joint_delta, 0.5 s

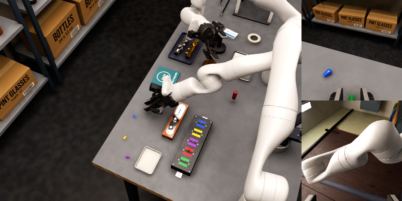R joints -23 64 -16 106 -42 105 89, 311 -181 263, -56 78 28, 9 39 -92, 85. L joints 87 63 49 109 41 7 -118, 531 21 39, 72 17 -67, 23 -97 0, 24. Camera 244 704 1143, 22 -53 -82, -94 -35 -2

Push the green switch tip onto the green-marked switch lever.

L504526505499491480492500
